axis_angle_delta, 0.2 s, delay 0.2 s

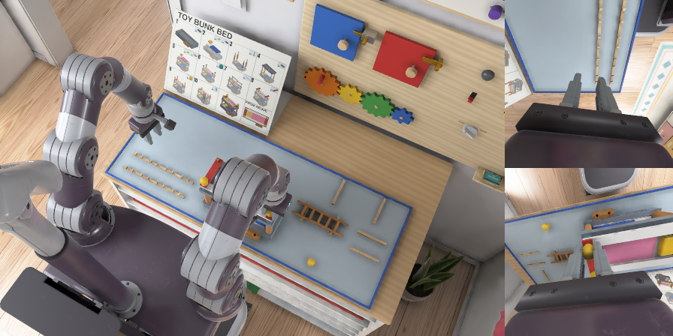R 334 -189 910, 0 1 -100, 0 100 1, 22. L 399 248 869, 0 0 -100, -98 18 0, 30. Base. Camera -105 -379 2188, 38 21 -90, 47 -88 -1

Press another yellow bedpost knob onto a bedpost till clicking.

right position: 0.0 0.0 -0.4; rotation: -0.01 -1.00 -0.03 0.1; gripper: 1.1
left position: 0.0 0.0 0.0
base: 0.0 0.0 0.0
